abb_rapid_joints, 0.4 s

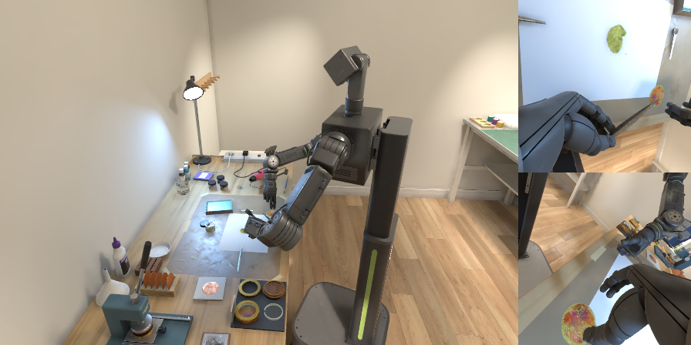R joints 41 29 -67 91 82 -68 -68, 398 -31 824, 0 0 -100, -40 91 0, 52, tips 13 7 105, 20 71 106, 5 71 105, -8 34 56, -18 33 50. L joints 14 62 -59 105 105 -41 73, 313 136 831, -25 -96 -9, -29 -2 96, 1, tips 12 -33 105, 20 -47 105, 5 -46 105, -9 -36 47, -18 -35 43. Torso joints 790. Base. Camera -188 1198 1693, 42 -78 -46, -89 -46 -3
T_ROB_R: MoveAbsJ [40.7,29.4,-67.3,90.8,82.3,-68.2,-67.6], vmax, fine, tool0;
T_ROB_R: g_MoveTo 51.6;
T_ROB_R: Set_thumb [12.7,7.1,104.6];
T_ROB_R: Set_index [19.8,71.3,105.5];
T_ROB_R: Set_middle [5.2,71.3,105.3];
T_ROB_R: Set_ring [-8.2,33.9,55.7];
T_ROB_R: Set_little [-17.5,32.6,50.0];
T_ROB_L: MoveAbsJ [14.0,61.5,-59.1,105.5,105.5,-40.5,72.5], vmax, fine, tool0;
T_ROB_L: g_MoveTo 0.8;
T_ROB_L: Set_thumb [11.5,-33.0,104.6];
T_ROB_L: Set_index [19.7,-46.6,105.4];
T_ROB_L: Set_middle [4.8,-46.3,105.2];
T_ROB_L: Set_ring [-8.8,-36.0,47.0];
T_ROB_L: Set_little [-18.5,-35.0,42.6];
Set_torso [789.8];
Set_base [0.0,0.0,0.0];

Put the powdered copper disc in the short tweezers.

T_ROB_R: MoveAbsJ [39.1,27.1,-67.8,84.4,82.0,-66.2,-72.5], vmax, fine, tool0;
T_ROB_R: g_MoveTo 51.7;
T_ROB_R: Set_thumb [12.8,6.9,104.6];
T_ROB_R: Set_ring [-8.3,34.2,55.7];
T_ROB_R: Set_little [-18.2,32.6,49.9];
T_ROB_L: g_MoveTo 0.0;
T_ROB_L: Set_thumb [12.5,-35.8,103.6];
T_ROB_L: Set_index [19.5,-43.9,104.3];
T_ROB_L: Set_middle [5.3,-44.6,104.0];
T_ROB_L: Set_ring [-8.6,-34.8,50.0];
T_ROB_L: Set_little [-17.4,-33.9,45.0];
